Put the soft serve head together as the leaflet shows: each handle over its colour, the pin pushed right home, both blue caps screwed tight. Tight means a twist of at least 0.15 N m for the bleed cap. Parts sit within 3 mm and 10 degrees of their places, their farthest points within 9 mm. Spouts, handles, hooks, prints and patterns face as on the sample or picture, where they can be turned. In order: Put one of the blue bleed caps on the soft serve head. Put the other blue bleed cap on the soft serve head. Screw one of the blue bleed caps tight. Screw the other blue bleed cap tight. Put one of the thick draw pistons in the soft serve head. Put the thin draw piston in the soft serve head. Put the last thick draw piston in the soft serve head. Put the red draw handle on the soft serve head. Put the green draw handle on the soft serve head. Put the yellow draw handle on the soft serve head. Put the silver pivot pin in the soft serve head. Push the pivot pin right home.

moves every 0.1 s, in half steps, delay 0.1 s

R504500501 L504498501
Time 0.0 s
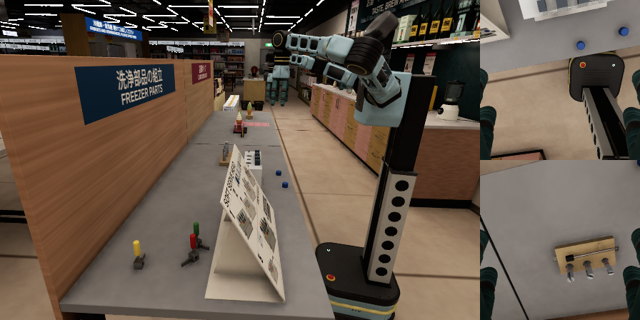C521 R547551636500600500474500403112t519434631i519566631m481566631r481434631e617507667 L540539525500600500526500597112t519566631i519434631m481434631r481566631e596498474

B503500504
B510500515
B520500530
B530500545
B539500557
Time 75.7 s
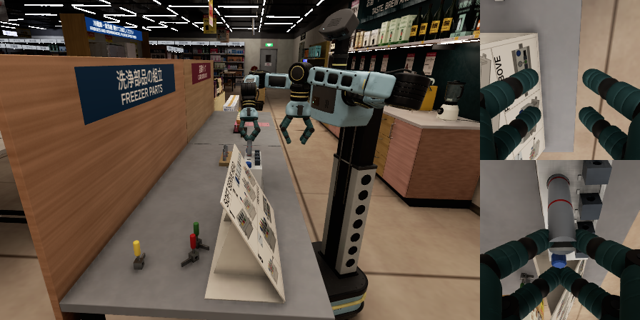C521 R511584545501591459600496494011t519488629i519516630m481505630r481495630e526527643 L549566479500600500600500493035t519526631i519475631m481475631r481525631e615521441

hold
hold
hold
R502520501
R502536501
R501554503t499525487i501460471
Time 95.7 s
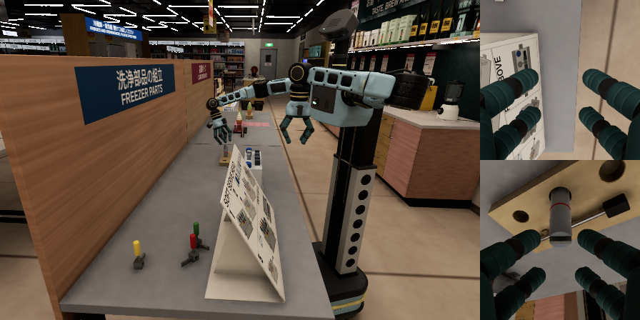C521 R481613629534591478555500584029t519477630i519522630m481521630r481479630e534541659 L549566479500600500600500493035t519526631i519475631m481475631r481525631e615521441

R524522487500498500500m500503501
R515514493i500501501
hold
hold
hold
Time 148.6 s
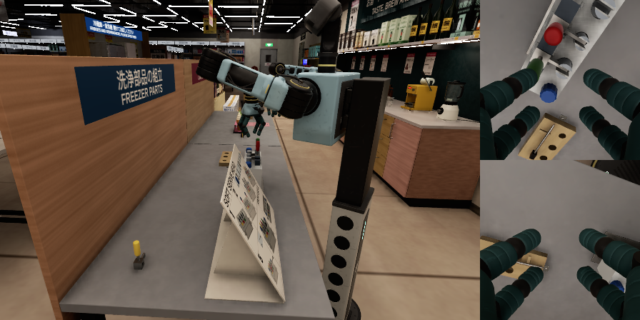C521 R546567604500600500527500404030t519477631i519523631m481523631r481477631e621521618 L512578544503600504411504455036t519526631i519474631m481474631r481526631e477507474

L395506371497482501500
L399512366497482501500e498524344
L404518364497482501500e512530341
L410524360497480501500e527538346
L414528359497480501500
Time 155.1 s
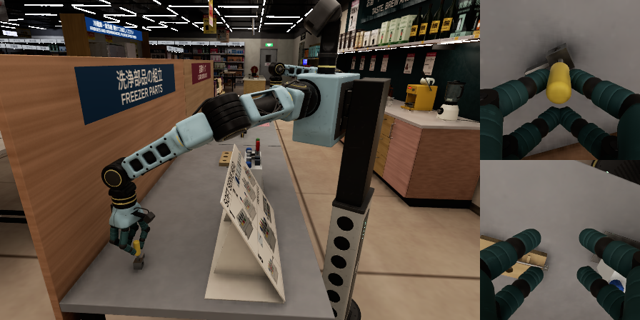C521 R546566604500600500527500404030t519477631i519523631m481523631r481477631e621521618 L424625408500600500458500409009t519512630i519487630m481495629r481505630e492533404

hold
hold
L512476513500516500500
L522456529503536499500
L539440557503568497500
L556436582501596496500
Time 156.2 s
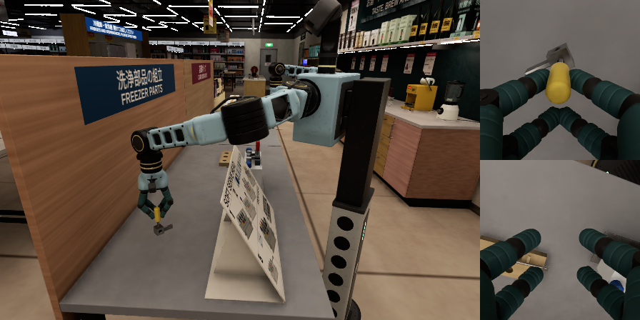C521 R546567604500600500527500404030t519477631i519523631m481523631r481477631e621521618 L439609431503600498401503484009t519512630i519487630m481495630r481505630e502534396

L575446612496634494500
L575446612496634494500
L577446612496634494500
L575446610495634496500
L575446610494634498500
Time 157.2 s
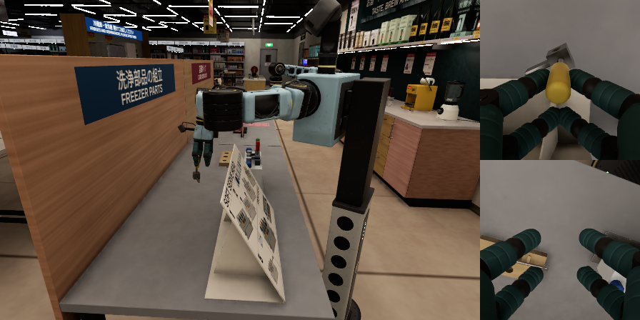C521 R546566604500600500527500404030t519477631i519523631m481523631r481477631e621521618 L469586477491599490519511598009t519512630i519487630m481495630r481505630e489529406

L576446608497634503500
L577446606499634504500
L576448608499634502500
L576448608501634503500
L574448607501634503500e470460591
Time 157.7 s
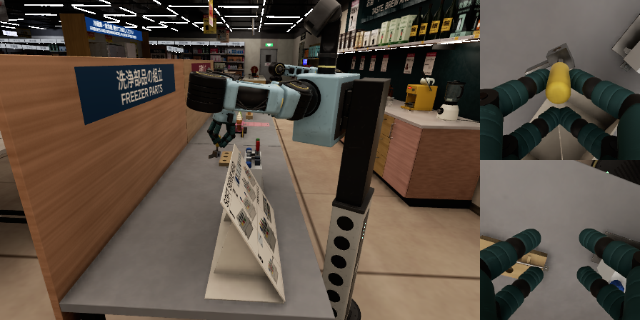C521 R546566604500600500527500404030t519477631i519523631m481523631r481477631e621521618 L483575500483599501590515540009t519512630i519487630m481495630r481505630e478521423

L574446607503634503500e478460592
L574446607505634504500e483466589
L574446607506634502500e487474591
L573448605506630500500e490484592
L566452596504610499500e494486587
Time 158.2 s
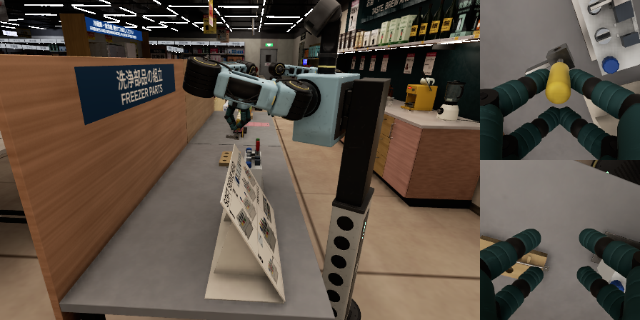C521 R546566604500600500527500404030t519477631i519523631m481523631r481477631e621521618 L498564523489598517584518449009t519512630i519487630m481495630r481505630e473514442

L556460580505586498500t499474485i500541468e498492576
L539474552505552498500e501496551
L520486526e501498526
L508496507503508499500
L503498499
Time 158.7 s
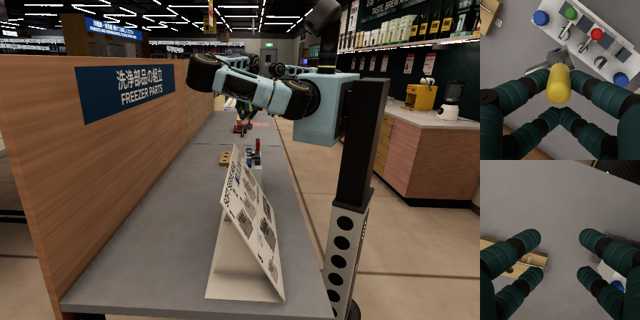C521 R546567604500600500527500404030t519477631i519523631m481523631r481477631e621521618 L507558537499598522551520416009t518512630i519487630m481495630r481505630e473511456

hold
hold
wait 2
L500500494
hold
hold
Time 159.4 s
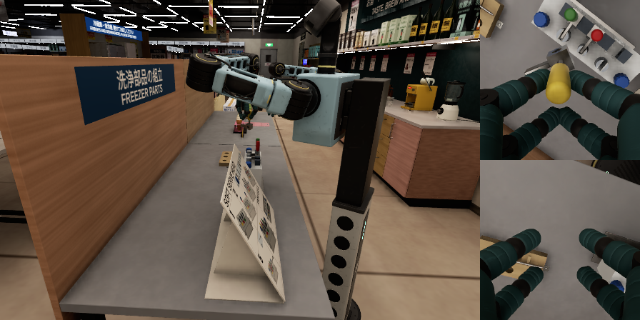C521 R546567604500600500527500404030t519477631i519523631m481523631r481477631e621521618 L507558536499597522551520416009t518512630i519487630m481495630r481505630e473511456

hold
hold
B500500501
B499497508
B497491520
B495484535
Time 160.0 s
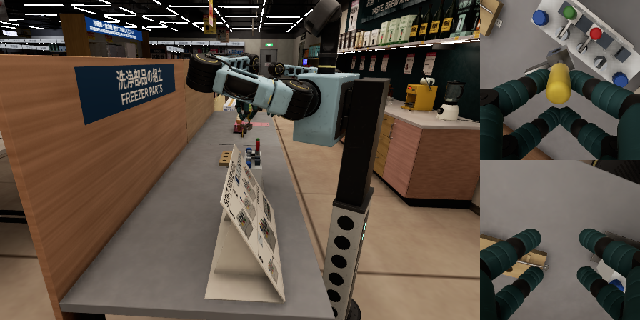C521 R545567604500600500528500404030t519477631i519523631m481523631r481477631e620521619 L506558535499597522552520417009t518512630i519487630m481495630r481505630e473511455

L504498499 B493478548
B491473559
B490469567
B490466573
B490465575
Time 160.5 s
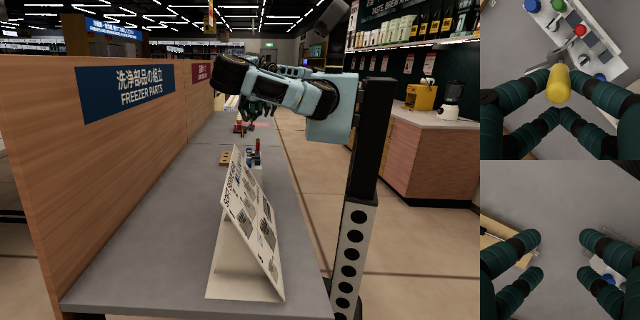C521 R534566602500600500547500412030t519477631i519523631m481523631r481477631e606521631 L511558527494597522568520430009t518512630i519487630m481495630r481505630e492511443

B491467574
B491469569
Lt501475485i499542467 B492472561
B493477551
B495483539
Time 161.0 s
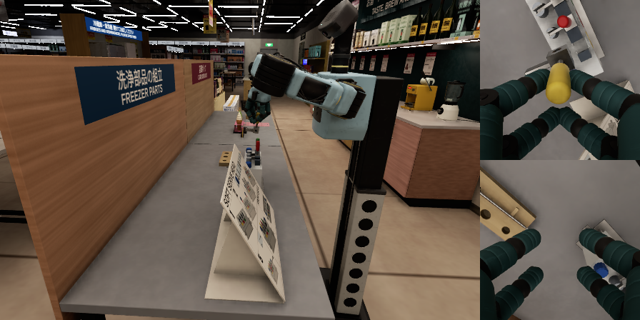C521 R521567598500600500568500427030t519477631i519523631m481523631r481477631e583521644 L517558520489597519584520449009t519512630i519487630m481495630r481505630e521511433

B496489525
B498495511
hold
hold
hold
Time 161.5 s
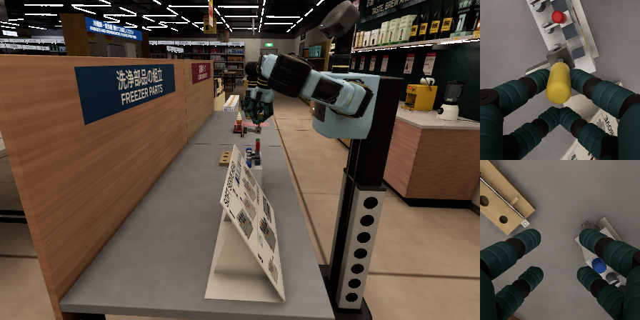C521 R517567596500600500572500431030t519477631i519523631m481523631r481477631e574521646 L518558517488597519587520454009t519512630i519487630m481495630r481505630e531511431

hold
hold
L504524499
L504552499
L504590499500502500500
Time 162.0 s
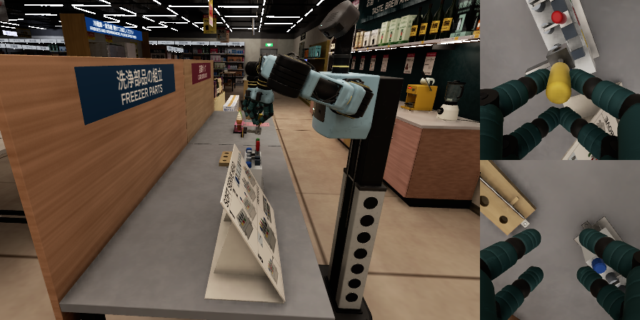C521 R518567596500600500572500431030t519477631i519523631m481523631r481477631e575521646 L519560518488597519587520454009t519512630i519487630m481495630r481505630e530512431

L504612501
L504612501
L506594500
L504560499
hold
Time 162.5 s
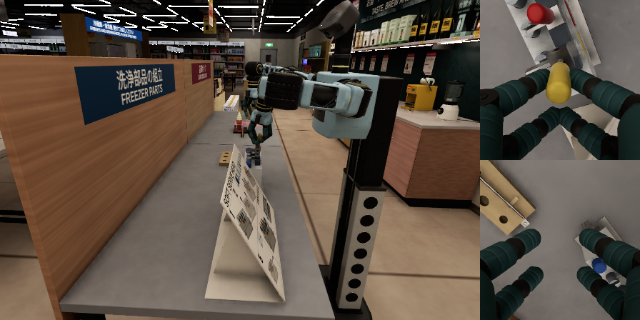C521 R517567596500600500572500431030t519477631i519523631m481523631r481477631e575521646 L519581518488598519586519453009t519512630i519487630m481495630r481505630e528521432

hold
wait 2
L503500497
L503506497
L503510497501502503500
L503512499
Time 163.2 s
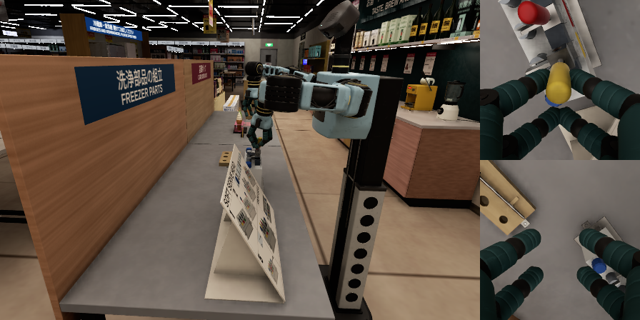C521 R518567596500600500572500431030t519477631i519523631m481523631r481477631e575521646 L519583518488597519586520453009t519512630i519487630m481495630r481505630e528523432

L503510499e500498500
L503510499t500475486i499542466
L501506496
hold
L502502494
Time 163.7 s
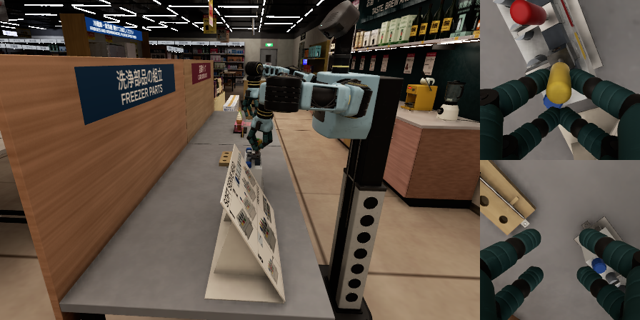C521 R518567596500600500572500431030t519477631i519523631m481523631r481477631e575521646 L519586518487597519586521453009t519512630i519487630m481495630r481505630e528523432

L502502494
L502502494499500502500
L501502496497500501500
L502504501493500502500
L504504508487498502500
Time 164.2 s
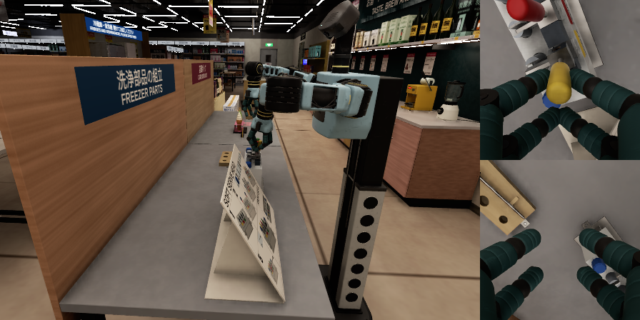C521 R518567596500600500572500431030t519477631i519523631m481523631r481477631e575521646 L519586517487597519586521453009t519512630i519487630m481495630r481505630e528523431

L504506512480498501500
L503504514478498501500
L503506514478500501500
L502506511482500502500
L504508506
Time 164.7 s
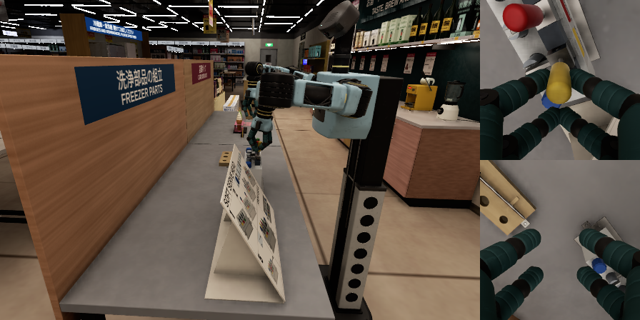C521 R518567596500600500572500431030t519477631i519523631m481523631r481477631e575521646 L519587520486599506586515451009t519512630i519487630m481495630r481505630e524521440

L502510501
L503510499
L503508497
L505504498
L507502498
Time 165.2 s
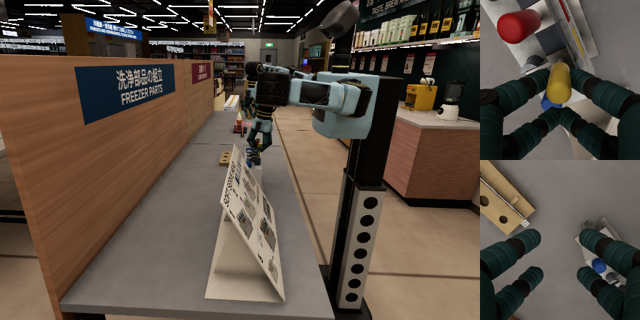C521 R518567596500600500572500431030t519477631i519523631m481523631r481477631e575521646 L519590520485599502586514450009t519512630i519487630m481495630r481505630e523522444

L507500498
L505500498501500496500
L499502497501500492500
L494502498501500485500
L490504499500500483500
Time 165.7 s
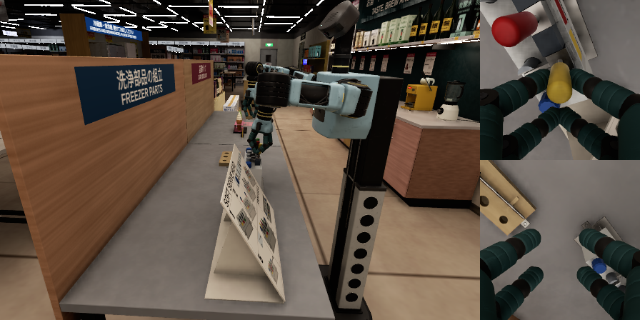C521 R518567596500600500572500431030t519477631i519523631m481523631r481477631e575521646 L520590520487599502586512451009t519512630i519487630m481495630r481505630e523522444

L490504499500500483500
L492504499
hold
L501502498498500499500
hold
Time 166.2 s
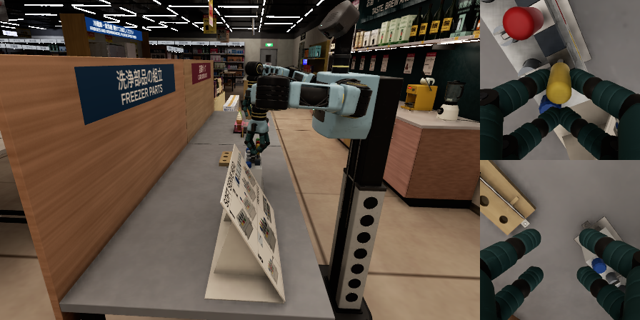C521 R518567596500600500572500431030t519477631i519523631m481523631r481477631e575521646 L518591521497600502587504450009t519512630i519487630m481495630r481505630e523524444

hold
hold
L503500499t500484493i500529483m500525484r500475484
L503498499t500497499i500505498m500505498r500495498
Lt500502500i500498500m500498500r500502500
